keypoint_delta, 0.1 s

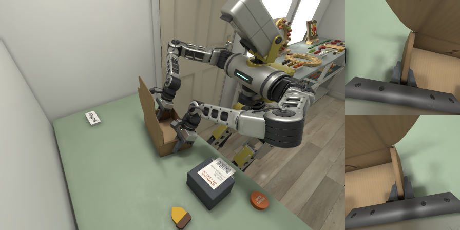R -81 553 699, -43 88 -18, -40 0 92, 9. L 11 553 483, -43 88 -18, -40 0 92, 9. Base. Camera 580, 0 61 79, 100 -1 0

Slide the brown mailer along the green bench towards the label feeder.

R502500468503500499504500489 L511500473503500490501500499 B500500500
